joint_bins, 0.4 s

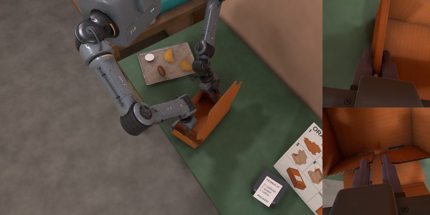R joints 70 27 -120 97 -43 -20 71, 363 -100 76, 2 15 -99, 99 -11 0, 20. L joints 30 41 -93 100 3 -55 85, 382 137 41, 50 -7 -86, -10 -99 2, 16. Torso joints 587. Base. Camera 823 -812 1618, -35 40 -85, 82 57 -7

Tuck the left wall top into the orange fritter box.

128 128 128 128 128 128 128 61 128 127 128 126 129 129 128 37 128 128 128 128
